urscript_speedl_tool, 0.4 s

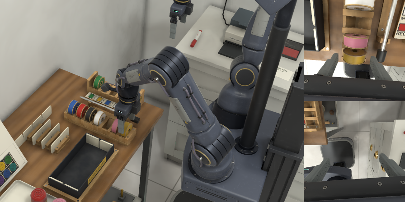R 184 1122 1638, 0 100 0, 38 0 93, 110. L 4 1325 1300, 0 100 0, 45 0 90, 70. Base. Camera 1407, 5 68 73, 100 -7 0

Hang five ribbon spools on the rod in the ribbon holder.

speedl(in_tool([0.000, 0.000, 0.000, 0.00, 0.00, 0.00]), a=5) # right
rq_move(0) # right
speedl(in_tool([0.000, 0.001, 0.055, 0.00, -0.01, 0.00]), a=5) # left
rq_move(132) # left
set_base([0.000, 0.000, 0.000])
